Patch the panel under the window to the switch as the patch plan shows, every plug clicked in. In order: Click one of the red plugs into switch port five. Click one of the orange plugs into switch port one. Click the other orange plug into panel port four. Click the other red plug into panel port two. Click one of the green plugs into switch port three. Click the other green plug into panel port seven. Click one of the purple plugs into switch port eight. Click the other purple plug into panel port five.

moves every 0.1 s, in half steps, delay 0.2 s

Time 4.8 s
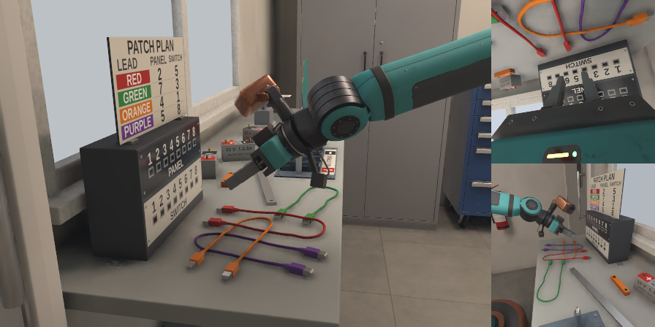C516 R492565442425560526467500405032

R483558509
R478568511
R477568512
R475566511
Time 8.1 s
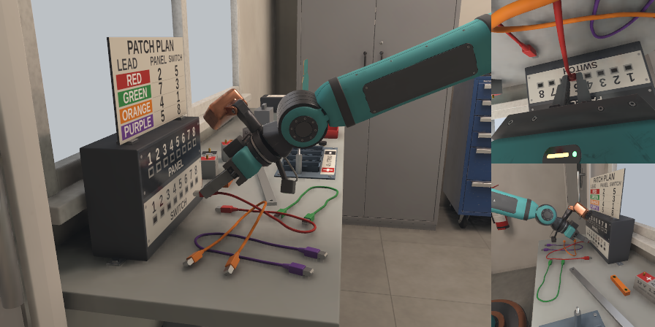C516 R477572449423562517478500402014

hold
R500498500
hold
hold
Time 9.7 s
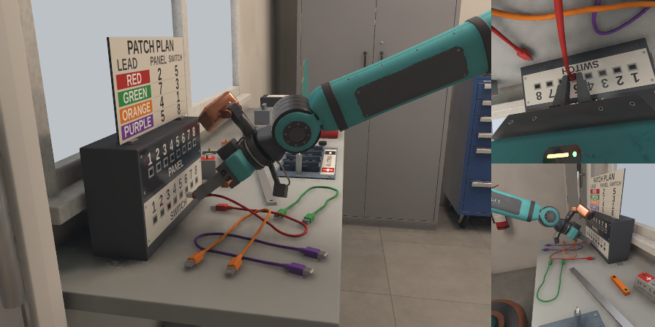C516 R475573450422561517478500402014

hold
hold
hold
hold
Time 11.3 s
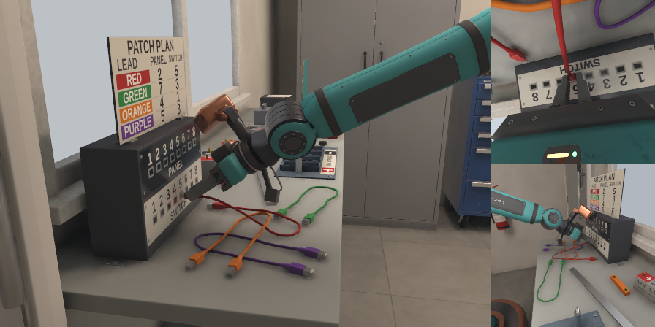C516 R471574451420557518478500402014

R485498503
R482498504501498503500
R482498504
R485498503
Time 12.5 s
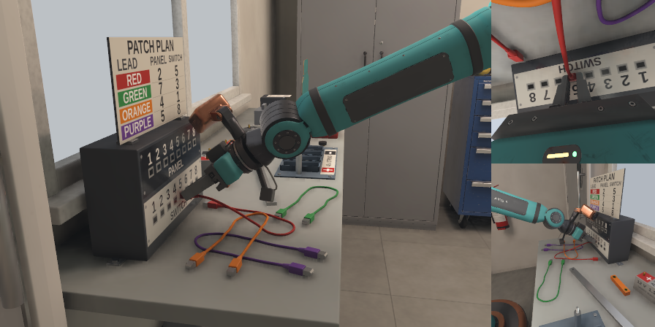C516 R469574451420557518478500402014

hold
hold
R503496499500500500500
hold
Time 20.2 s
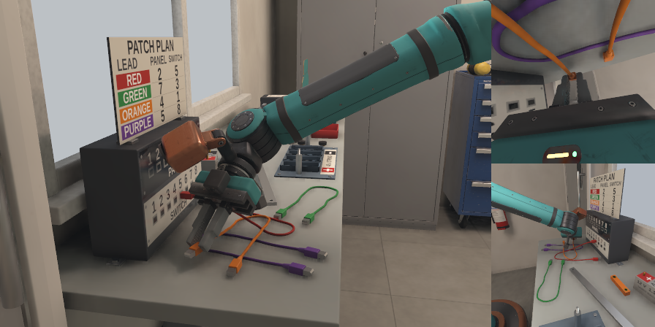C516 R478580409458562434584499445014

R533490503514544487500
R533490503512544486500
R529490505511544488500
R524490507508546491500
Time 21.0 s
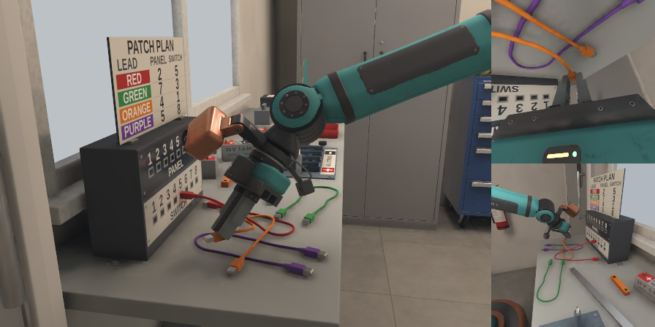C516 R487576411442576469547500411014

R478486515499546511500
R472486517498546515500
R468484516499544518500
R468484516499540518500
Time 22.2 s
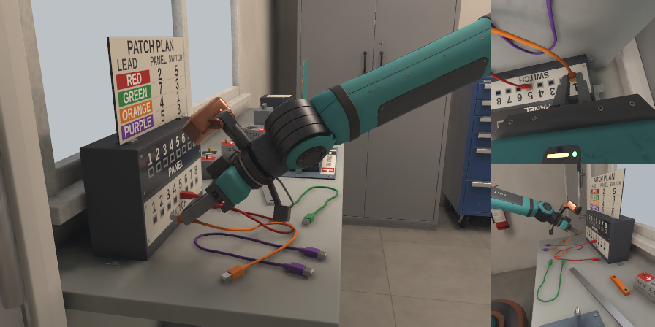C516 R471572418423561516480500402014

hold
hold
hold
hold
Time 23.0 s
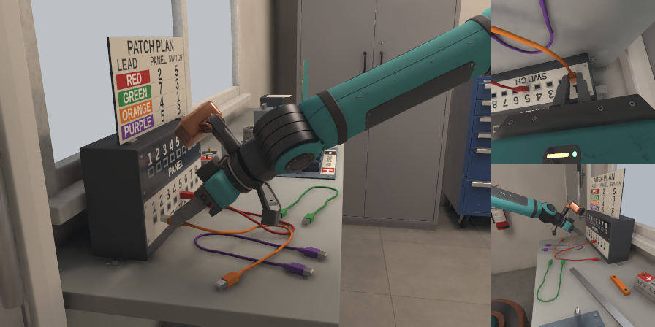C516 R468573419423561517479500402014

R492500502494500485500
R490500501497500489500
R490500501
R489498503
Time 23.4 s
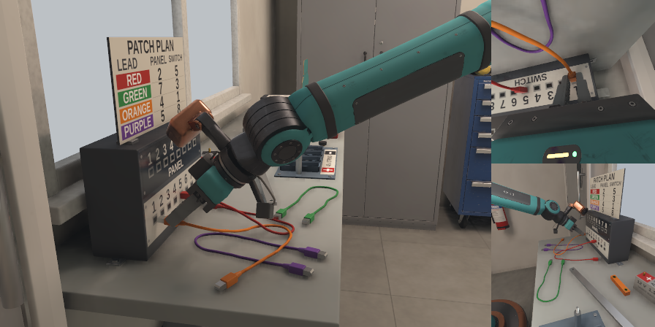C516 R467574420427567516479500402014

R489496503
R489496503
R489498503
hold
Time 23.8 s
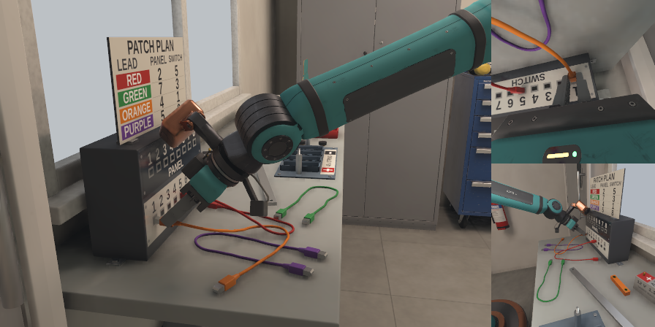C516 R465574420429568516479500402014

R492498502
hold
hold
R496498503501500503509
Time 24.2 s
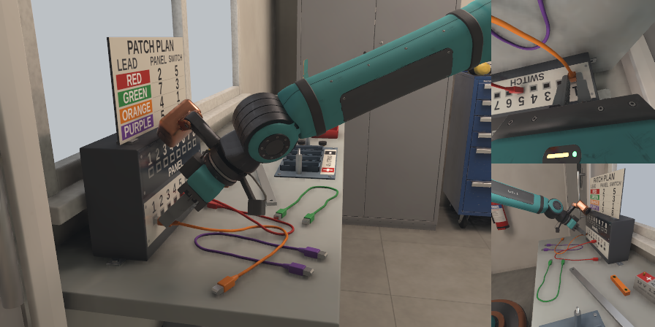C516 R464574420429569516479500402014

R499498502
hold
hold
R502496501502502505500
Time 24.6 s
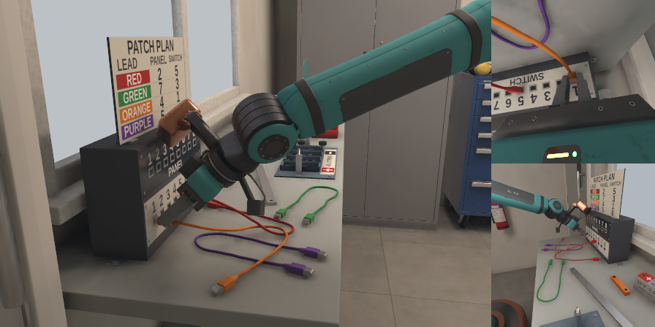C516 R464574420429568516479500402015

R500496500503500511500
R500494500504500514500
R500494500502500513500
R500494500501500510500
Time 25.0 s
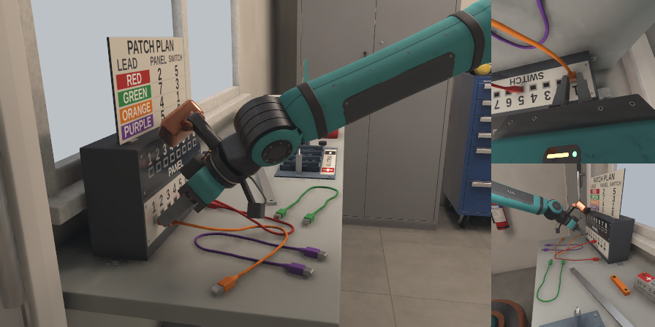C516 R464574420426565517478501402015

R500494500501500507500
R502496501502500505500
R502496501
hold
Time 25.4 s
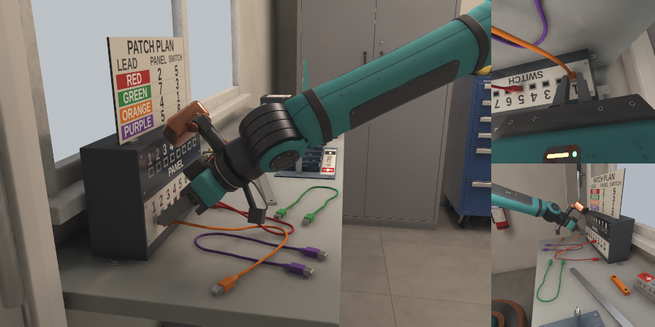C516 R463573420423561517478500402015

R502496501499500502490
hold
hold
hold
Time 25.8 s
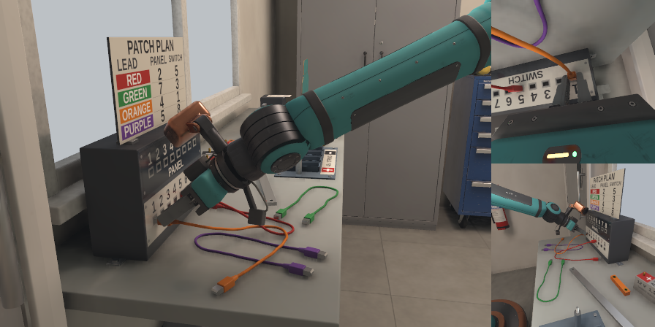C516 R463573420422560517478500402014

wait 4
R497496501
R492496502
R487496502
R484496505
R481496505
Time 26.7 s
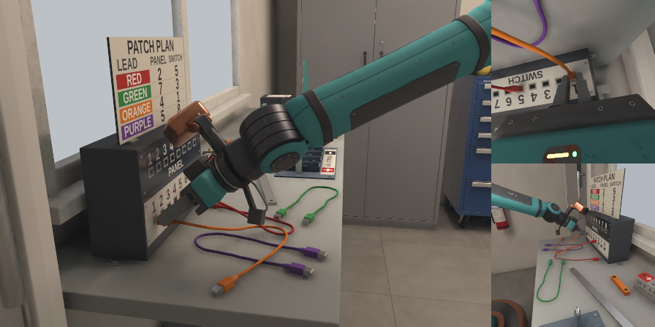C516 R463573420423561517478500402014

R479496504
R481496505
hold
hold
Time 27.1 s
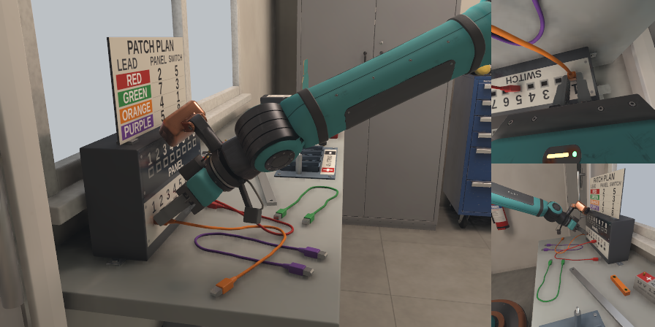C516 R462573421423561517478500402014

R497496501
R505496498
R507496499
R507496499501500503500
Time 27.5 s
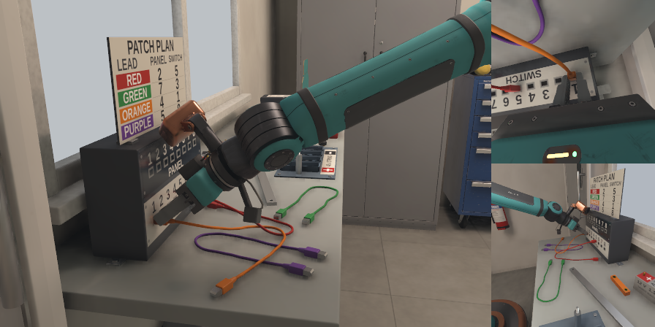C516 R462573421423561517478500402014

hold
hold
hold
R503496499
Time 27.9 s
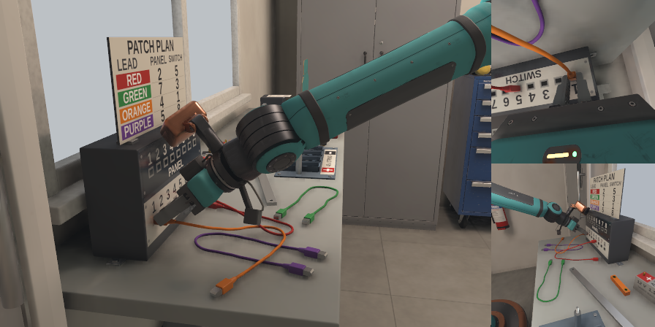C516 R462573421422560517478500402014

hold
hold
hold
R504496500500500500510
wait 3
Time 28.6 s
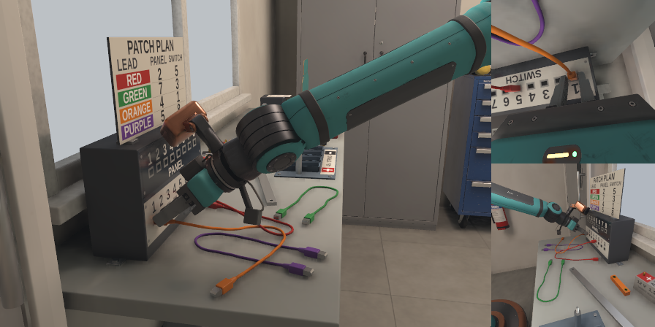C516 R462573421422560518478500402024

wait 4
R502498501
hold
hold
R523482497
R544470488500498500503
R560464479498488495500
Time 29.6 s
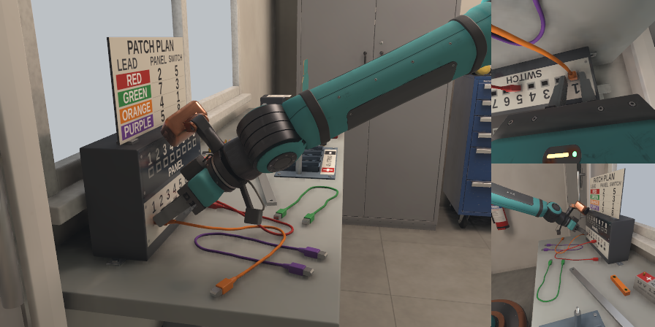C516 R462573421422560518478500402024

R562474471498476487500
R553488468497464485500
R542498466499458486500
R536504465500456488500
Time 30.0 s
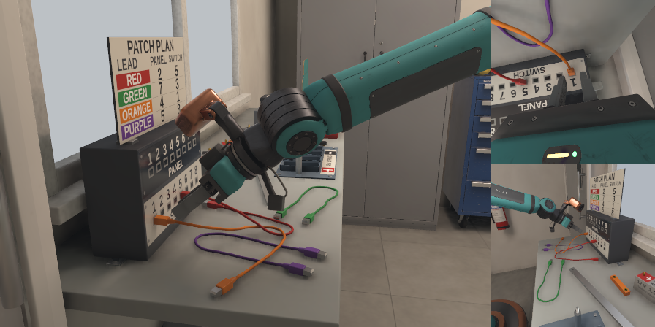C516 R471568417424564511486500401027

R533506466500456488503
R536506465500454491500
R536504465500454496500
R536504465499454497500
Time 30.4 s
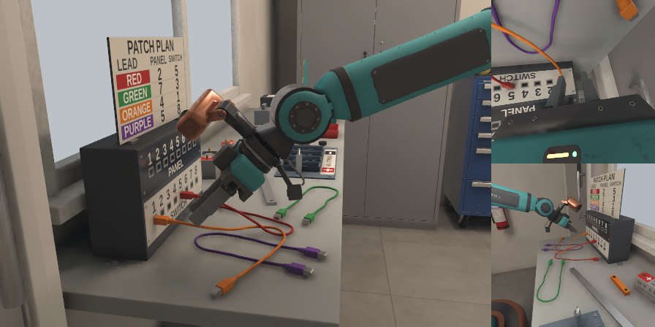C516 R478569412429570492512501401030

R536504465498454499500
R536506465499454502500
R536504465498454503500
R536504465496454507500
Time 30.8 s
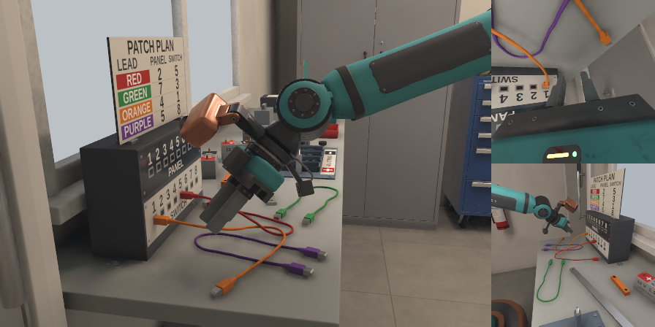C516 R484571406435571474538500407030

R536502465493454508503
R534502469492456509500
R533500470490460510500
R528500475490468510500
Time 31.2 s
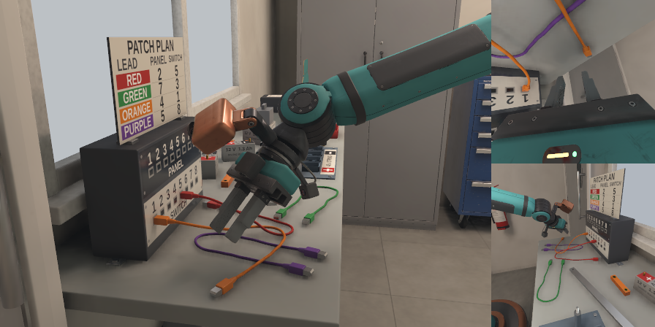C516 R490572400442568455561500421033

R522500481491474508500
R515500486494482506500
R509498492495488504500
hold
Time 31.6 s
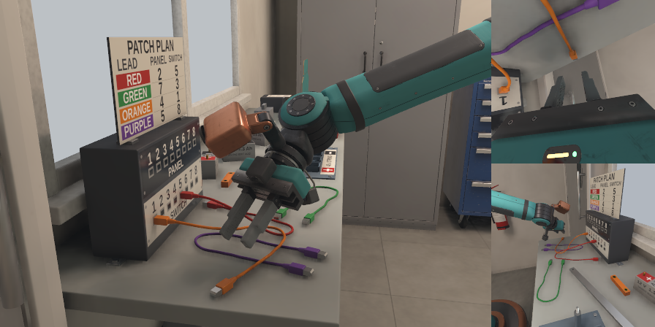C516 R494572396448562441575500434033

hold
R503498499
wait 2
R498516495500498500500
R492536489501494498500
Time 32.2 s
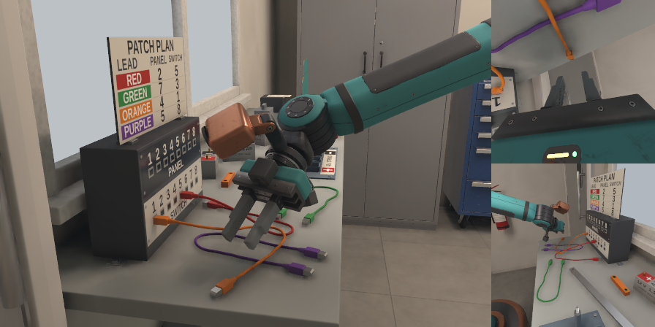C516 R495572395449560438577500436033

R487552483501494498500
R483556481501494498500
R484548479500496500500
R486538480
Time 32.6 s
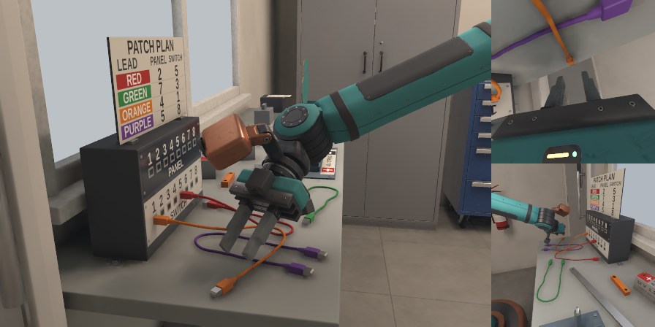C516 R493577393451561438579500438033

R489526482
R493518487
hold
R499502497
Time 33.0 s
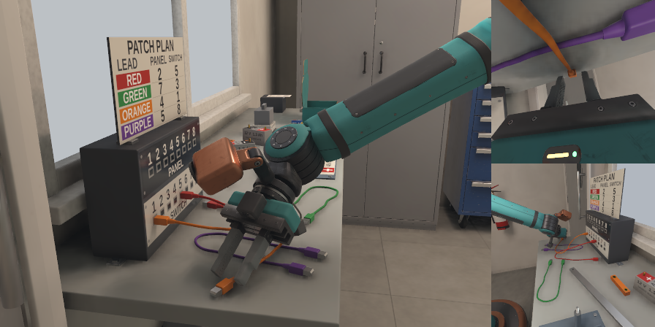C516 R490585390452561437580500440033

hold
R500498500500500500467
hold
hold
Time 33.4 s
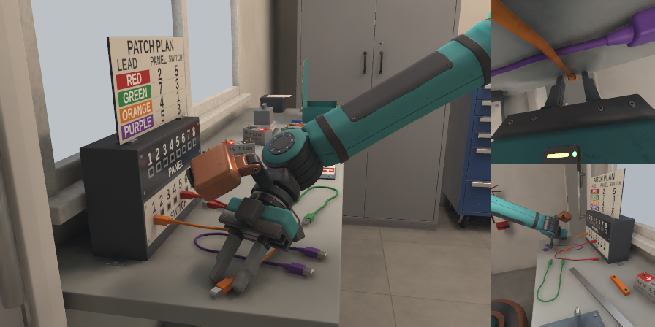C516 R490586389452561437580500440033

hold
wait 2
R501472503
R500446509500506500500
R495432529500518500500
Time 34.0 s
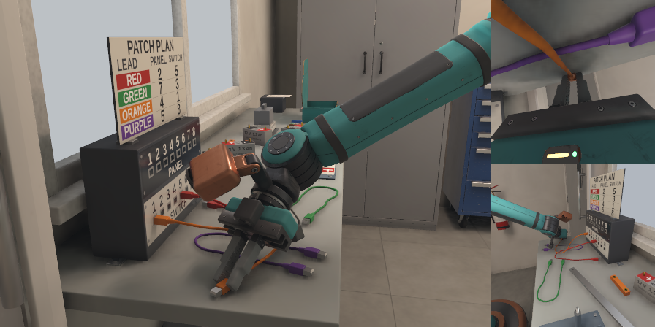C516 R490586389452561437580500440014

R491434548502532501500
R487444564501542503500
R486450570501546503500
R487456573500546500500
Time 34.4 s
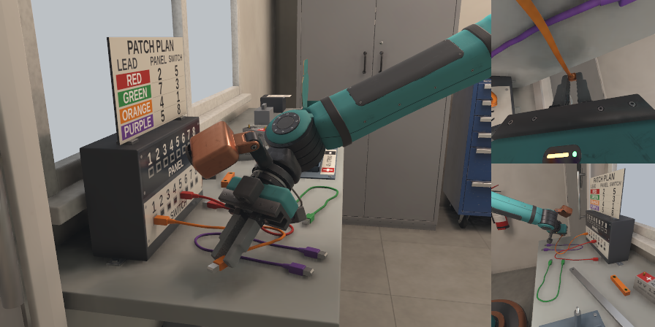C516 R489577393447561441574499433014

R487456573500546500500
R487458573502546501500
R487456573502548501500
R487456573502548501500
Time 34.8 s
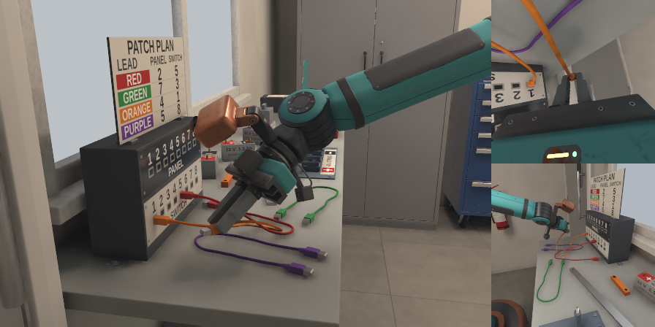C516 R486569405434561457554499416014

R488456574502548501500
R488456574502546501500
R490456575502546501500
R490456575502546501500
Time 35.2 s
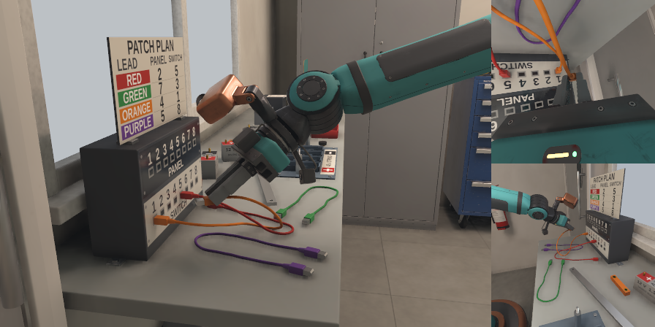C516 R483562417424561477529500404014

R490456575502548501500
R491458573502546501500
R487462568502544501500
R477478558500534500500
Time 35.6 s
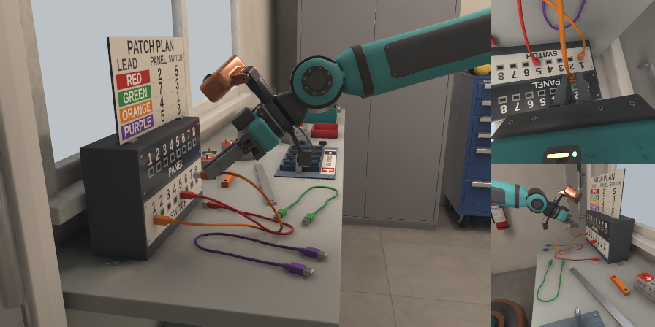C516 R481555430421561498502500400014

R463492546500524500500
R463504529
R470508517502506501500
R484504507
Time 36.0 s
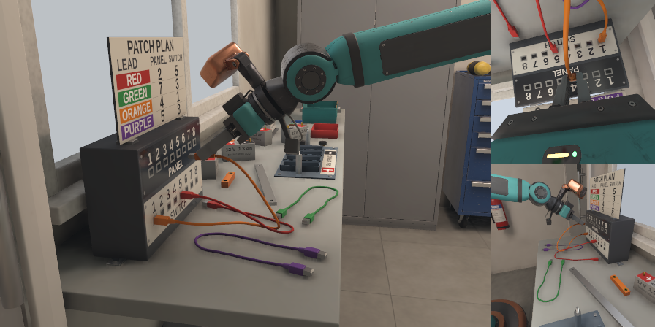C516 R477551440422561515481500402014

hold
hold
hold
hold
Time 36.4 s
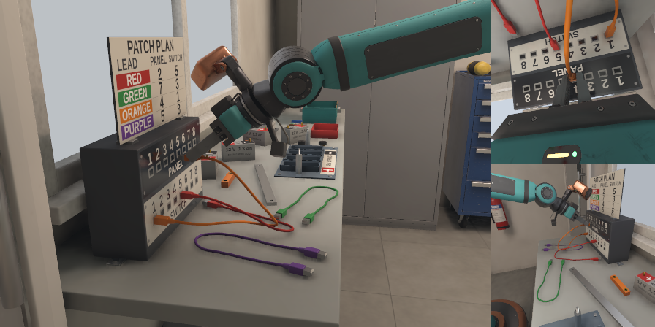C516 R473552442422561517479500402014

R494498499
R488498500
R486500501
R487498502
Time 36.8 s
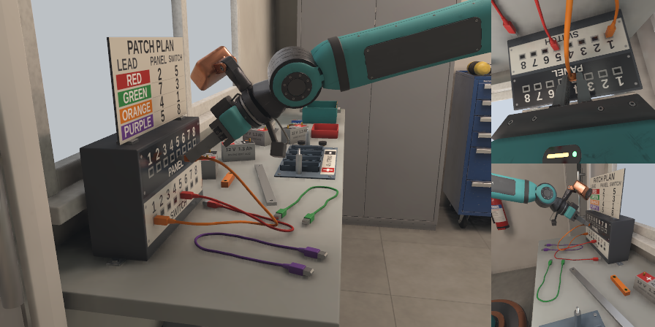C516 R473552442422561517479500402014

R489498503
R489496503
R489498503
R487498502
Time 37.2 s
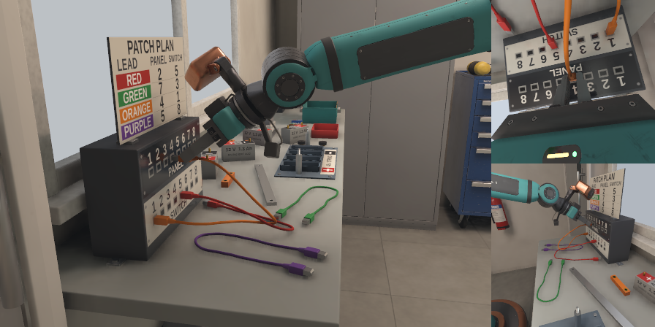C516 R470552442422561517479500402014

R486498504500500500500
R485498503
R485498503
R482498504
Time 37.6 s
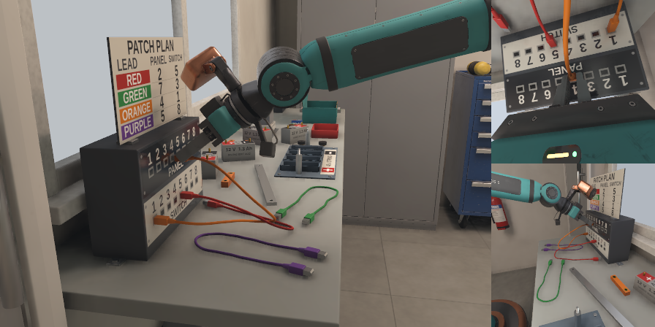C516 R468552443423561517479500402014

R482498504
R482498504
hold
hold
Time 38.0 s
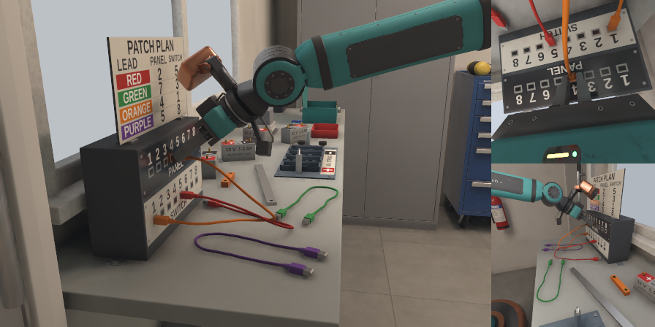C516 R467552443423562517478500402014

R495498502
R504498497
R506498497
hold
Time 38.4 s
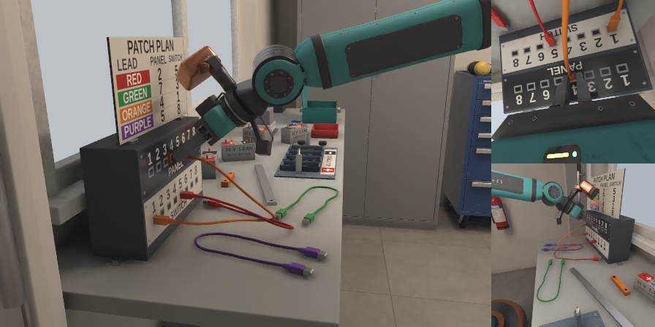C516 R467552443424562517478500402014

hold
hold
hold
R505498498498500499510
hold
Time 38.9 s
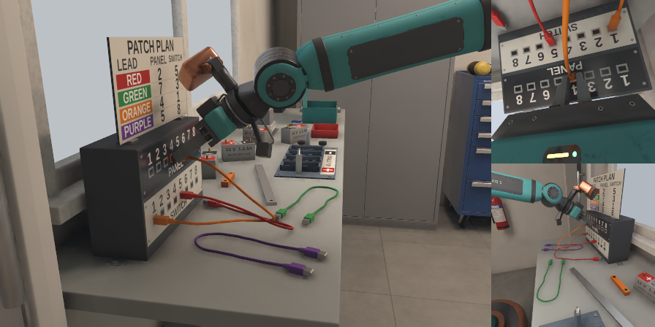C516 R467552443422561517478500402014

hold
R503496499
hold
hold
